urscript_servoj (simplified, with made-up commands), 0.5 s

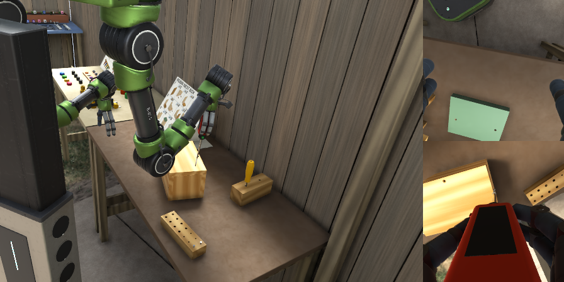R joints 22 7 128 33 -108 150, 455 -305 1190, -8 7 -99, -88 -47 4, 35, tips 0 -26 144, 12 26 146, -12 26 146. L joints -12 3 106 -31 -97 -119, 485 177 1044, -10 -9 -99, 53 84 -13, 125, tips 0 72 146, 12 -70 147, -12 -70 147. Torso joints 828. Base. Camera -647 -692 1781, 84 27 -48, 36 -93 11
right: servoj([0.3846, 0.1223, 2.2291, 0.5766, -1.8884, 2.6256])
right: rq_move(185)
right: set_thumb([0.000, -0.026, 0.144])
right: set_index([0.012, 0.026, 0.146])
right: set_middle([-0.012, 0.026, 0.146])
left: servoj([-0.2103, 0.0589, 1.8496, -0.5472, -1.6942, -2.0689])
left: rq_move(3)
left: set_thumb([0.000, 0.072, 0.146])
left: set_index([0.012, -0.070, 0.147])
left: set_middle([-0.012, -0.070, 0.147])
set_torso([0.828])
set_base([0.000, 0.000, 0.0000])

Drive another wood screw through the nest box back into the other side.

right: servoj([0.1539, 0.2550, 2.0313, 0.3576, -1.6691, 2.6977])
right: rq_move(215)
right: set_thumb([0.000, 0.014, 0.121])
right: set_index([0.012, -0.009, 0.131])
right: set_middle([-0.012, -0.008, 0.131])
left: servoj([-0.2111, 0.0567, 1.8528, -0.5482, -1.6943, -2.0686])
set_base([0.000, 0.000, 0.0002])
